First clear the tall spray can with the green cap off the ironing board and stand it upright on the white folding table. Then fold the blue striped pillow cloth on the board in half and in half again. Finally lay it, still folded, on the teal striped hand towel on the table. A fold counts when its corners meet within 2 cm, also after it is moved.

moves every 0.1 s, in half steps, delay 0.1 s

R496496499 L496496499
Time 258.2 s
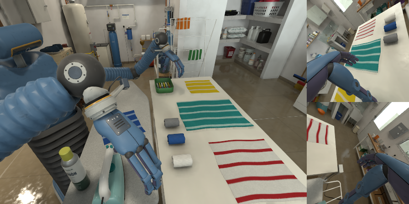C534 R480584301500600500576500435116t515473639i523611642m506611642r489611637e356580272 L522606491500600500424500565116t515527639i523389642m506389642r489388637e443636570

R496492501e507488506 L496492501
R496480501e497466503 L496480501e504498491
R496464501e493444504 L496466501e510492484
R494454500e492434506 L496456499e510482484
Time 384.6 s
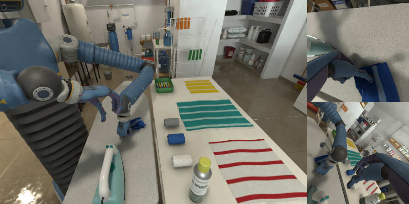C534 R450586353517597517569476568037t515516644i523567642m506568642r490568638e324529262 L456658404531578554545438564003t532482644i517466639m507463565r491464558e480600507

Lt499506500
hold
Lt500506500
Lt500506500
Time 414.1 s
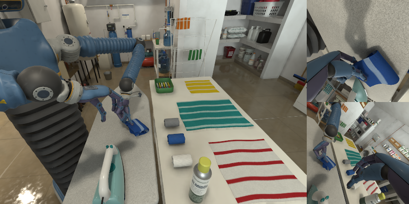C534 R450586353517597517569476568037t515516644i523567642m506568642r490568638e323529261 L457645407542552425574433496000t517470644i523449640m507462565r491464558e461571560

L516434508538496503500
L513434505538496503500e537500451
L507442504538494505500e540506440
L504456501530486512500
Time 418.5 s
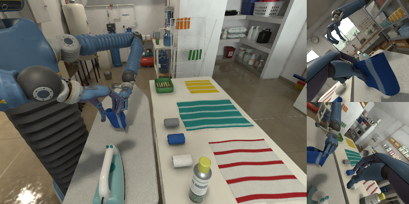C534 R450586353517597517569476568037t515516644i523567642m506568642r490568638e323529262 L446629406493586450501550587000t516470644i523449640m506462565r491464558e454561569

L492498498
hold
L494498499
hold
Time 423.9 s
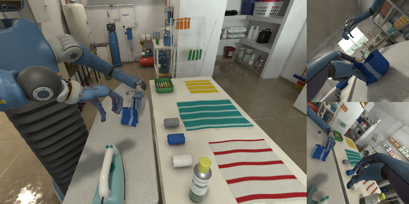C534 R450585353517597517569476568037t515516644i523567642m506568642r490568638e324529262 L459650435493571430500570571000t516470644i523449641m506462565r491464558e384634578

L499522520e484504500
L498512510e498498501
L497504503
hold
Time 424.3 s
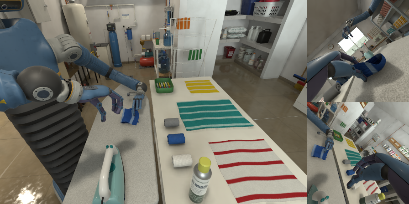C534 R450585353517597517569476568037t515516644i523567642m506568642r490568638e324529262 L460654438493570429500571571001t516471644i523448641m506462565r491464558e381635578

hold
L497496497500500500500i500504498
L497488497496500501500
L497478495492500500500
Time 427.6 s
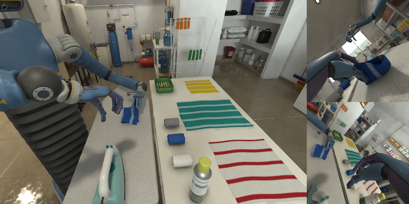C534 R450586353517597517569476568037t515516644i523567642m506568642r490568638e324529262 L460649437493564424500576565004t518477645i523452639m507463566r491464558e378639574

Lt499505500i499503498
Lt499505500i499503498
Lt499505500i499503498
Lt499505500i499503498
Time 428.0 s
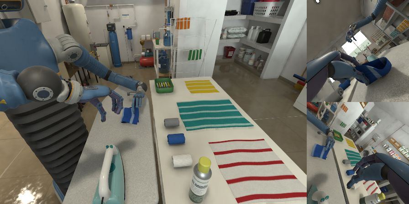C534 R450586353517597517569476568037t515516644i523567642m506568642r490568638e324529262 L460649437493564424500576565008t518482645i522454637m507463566r491464558e378639574

Lt499504500i499503498
Li499503498
Li499503498
Li499503498
Li499503498
Li500503498
Li500503498
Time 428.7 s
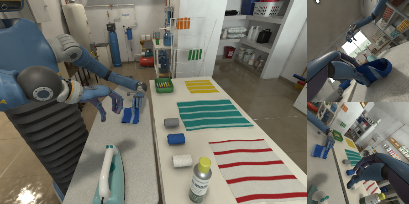C534 R450586353517597517569476568037t515516644i523567642m506568642r490568638e324529262 L460649437493565424500576565011t517487645i520458634m507463565r491464558e378639574

hold
Li499503498
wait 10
Lt500505499
hold
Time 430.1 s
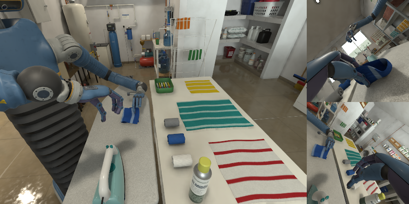C534 R450586353517597517569476568037t515516644i523567642m506568642r490568638e324529262 L460649437493565424500576565011t517487645i520458634m507463565r491464558e378639574

Lt500505500i500503498
Lt500505500i500503498
Lt499505499i500503498
Li499503498
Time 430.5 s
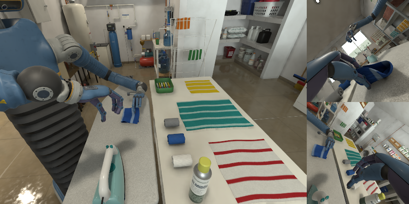C534 R450586353517597517569476568037t515516644i523567642m506568642r490568638e324529262 L460649437493565424500576565016t517493644i520461632m507463565r491464558e378639574

Li499503498
Li500503498
Li500503498
hold
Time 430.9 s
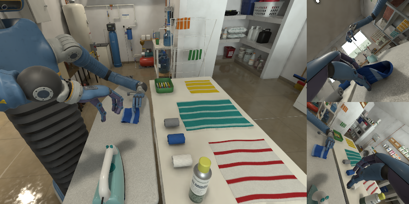C534 R450586353517597517569476568037t515516644i523567642m506568642r490568638e324529262 L460649437493565424500576565018t517495643i520463631m507463565r491464558e378639574

Li499503498
hold
hold
L499496506498500500500
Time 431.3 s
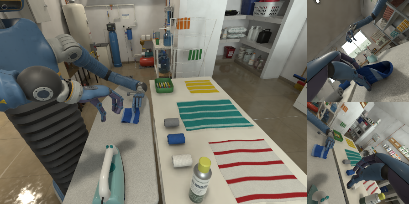C534 R450586353517597517569476568037t515516644i523567642m506568642r490568638e324529262 L460649437493565424500576565018t517496643i519463631m507463565r491464558e378639574

L499496512i500503498
L500496516498500501500
L500496516
L500496510498500500500
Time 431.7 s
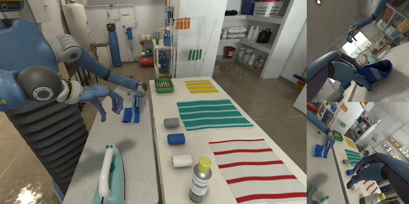C534 R450585353517597517569476568037t515516644i523567642m506568642r490568638e324529262 L460649439493563423500577563018t517496643i520463631m507463565r491464558e376640574

hold
hold
L496498499
L498498500
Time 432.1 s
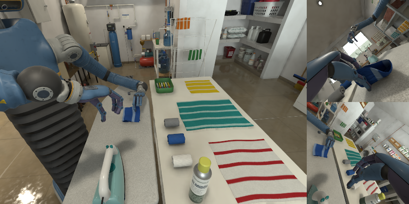C534 R450586353517597517569476568037t515516644i523567642m506568642r490568638e324529262 L460649440493563422500578563018t517496643i520464631m507463565r491464558e375640574

L505496503498500500500e507502498
L515496506496500499500e508508492
L523496508492500500500e508516484
L527496509492500500500e507520479
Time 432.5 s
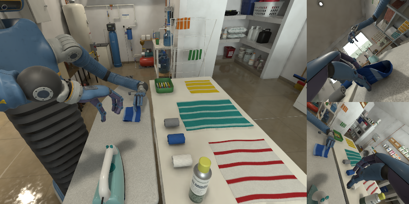C534 R450586353517597517569476568037t515516644i523567642m506568642r490568638e324529262 L463649441493561421500579561018t517496643i520464631m507463565r491464558e376642572

L527496509492500500500e508522477
L525496508492500500500e509520480
L521496505492500500500
L516496504
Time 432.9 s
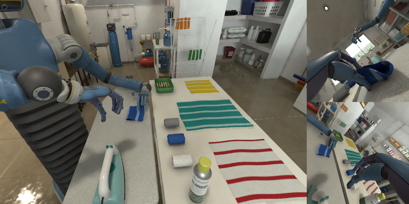C534 R450586353517597517569476568037t515516644i523567642m506568642r490568638e324529262 L468649443493557418500582557018t517496643i520464631m507463565r491464558e377645569

L508498502
hold
R502500499 L502500499
L503498497
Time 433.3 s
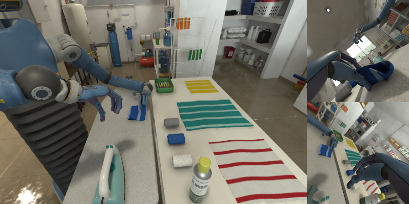C534 R449585353518597517569476568037t515516644i523567642m506568642r490568638e324530262 L470648444493555417500583555018t517496643i520464631m507463565r491464558e378646568

L503498497
Li501497502
hold
Li501497502
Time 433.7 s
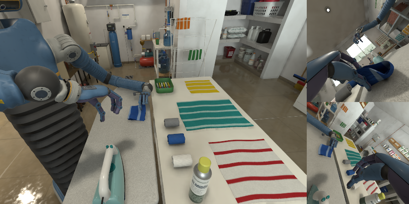C534 R449585353518597517569475568037t515516644i523567642m506568642r490568638e324530262 L470648443493555417500583555018t517496643i520463632m507463565r491464558e378646568

Li501497502
L502498499i501497502
Li501497502
Li501496502
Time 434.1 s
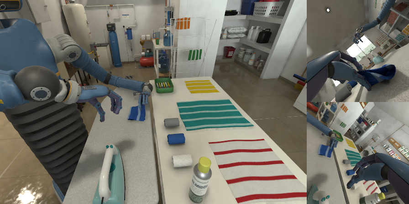C534 R449585353518597517569475568037t515516644i523567642m506568642r490568638e324530262 L470648443493555417500583555020t517495643i522458635m507463565r491464558e378646568

hold
Li500496502
Li500496502
Li500496502
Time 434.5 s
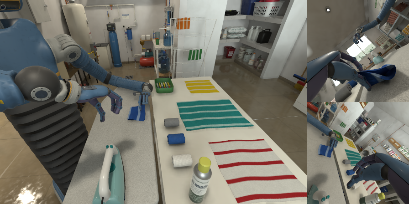C534 R449585353518597517569475568037t515516644i523567642m506568642r490568638e324530262 L470648443493555417500583556022t517495643i522454637m507463565r491464558e378646568

Li500496502
Li500496501
Li500497501
L503498505i500497501
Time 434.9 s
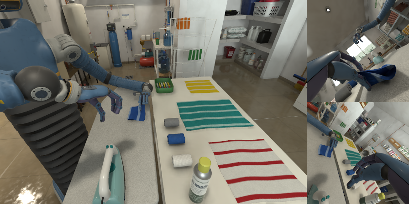C534 R449585353518597517569475568037t515516644i523567642m506568642r490568638e324530262 L470648443493555417500583555025t517495643i522448639m507463565r491464558e378646568

L503498511i500497501
L505498520502500500500
L503496528i500497500
L500494533502500499500
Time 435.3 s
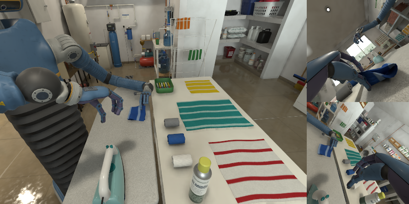C534 R451586353517597517569476568037t515516644i523567642m506568642r490568638e324530262 L472648446493556417500583556027t517495643i523445640m507463565r491464558e377645569

R493494502 L496494532504500499500i500497501e494480517
L498492526506500500500i500496501e501476521
L499492522508500500500
L503496521508500500500i499497500
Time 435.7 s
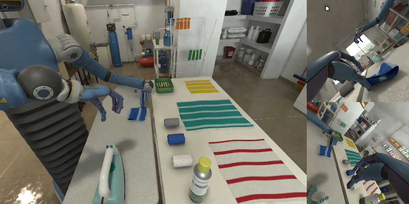C534 R450585353518597517569476568037t515516644i523567642m506568642r490568638e323529261 L471648453493559420500580559029t517495643i523440641m507463565r491464558e376641573

L506496524508500500500i499497500
L504496524508500500500i499497501
L501496523506500500500i500497501
L499496514504500499500i500497501
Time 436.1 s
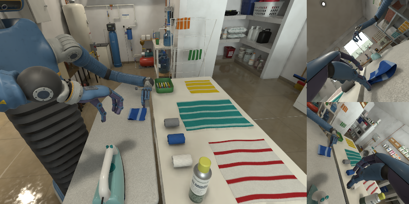C534 R450586353517597517569476568037t515516644i523567642m506568642r490568638e324529261 L473648458493563423500577564030t517495643i521437642m507463565r491464558e377638576

Li500498500
L498496500i500498500
Li500498500
Li500497500
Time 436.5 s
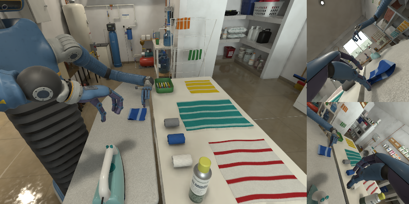C534 R450586353517597517569476568037t515516644i523567642m506568642r490568638e323530261 L473648459493564424500576565032t517495643i522434642m507463565r491464558e377636577

L499492498502500500500
L500480494506500500500i500497500e521478514
L500472484511500499500i500497500e534466519
L503472470513500499500e547464518
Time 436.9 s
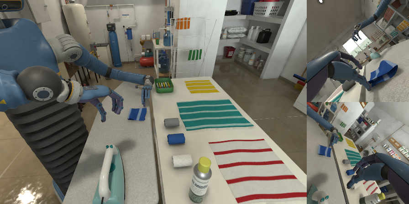C534 R450585353517597517569476568037t515516644i523567642m506568642r490568638e324529261 L473645457493568427500574568034t517495643i522430642m507463565r491464558e380632580

L506480458512500501500i501497500e557468512
L508492452513500499500i501497500
L506502458509500498500i501497500
R496496501 L503514470504500499500i500497500
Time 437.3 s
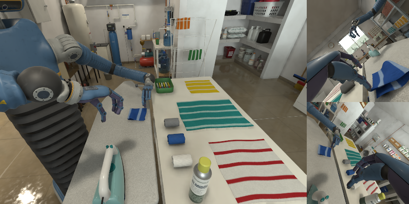C534 R450586353517597517569476568037t515516644i523567642m506568642r490568638e324530261 L475644449493574433500568574036t517495643i523426642m507463565r491464558e391626581

L500522484502500500500i500497500
L498520491i500497500
L497516497i500497500
L496512499i500497500e500500498
